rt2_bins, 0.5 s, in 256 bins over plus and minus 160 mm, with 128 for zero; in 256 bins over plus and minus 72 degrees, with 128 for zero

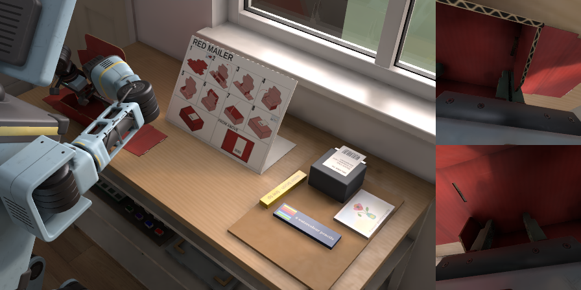R 581 55 17, 23 -2 -97, 11 99 0, 56. L 586 216 17, 28 -3 -96, 13 99 0, 3. Base. Camera -374 -970 1009, 65 41 -64, 54 -84 0

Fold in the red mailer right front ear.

0 67 111 191 138 130 128 234 128 128 128 128 128 128 246 128 128 128
